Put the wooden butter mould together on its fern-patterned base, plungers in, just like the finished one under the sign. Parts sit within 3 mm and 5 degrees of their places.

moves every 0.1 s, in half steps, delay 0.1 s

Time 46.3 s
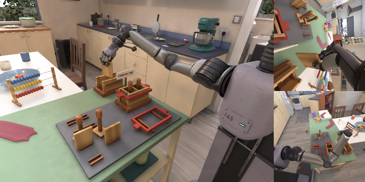C529 R463573463468592522441499419006t512526605i518545606m503546605r490547602e551565456

R491524621503536501500
R492534601503528501500
R495540573503518501500
R495540544
R497534521
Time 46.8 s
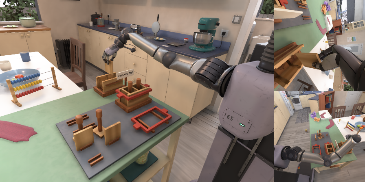C529 R461580483473592528427500431006t512526605i518545606m503546605r490547602e549563455

R500522507
R500512500
hold
hold
hold
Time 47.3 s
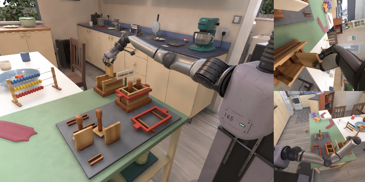C529 R461584484473592529427500432006t512526605i518545606m503546605r490547602e550563455

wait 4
R499498496
hold
hold
hold
R501498494500506500500
R503500493501510502500
R503502493501510502500
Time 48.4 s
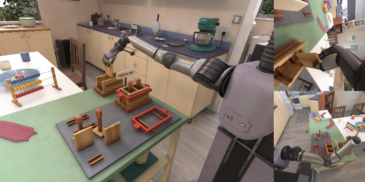C529 R461584484474592530425500434006t512526605i518545606m503546605r490547602e551564456

R502506496501508502500
R501508497
R501510497
R501512497
R501512497
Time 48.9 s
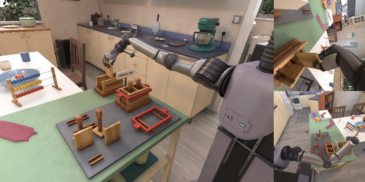C529 R461586483474591531423500436006t512526605i518545606m503546605r490547602e552565456

R501510497
hold
hold
hold
hold
R501508497
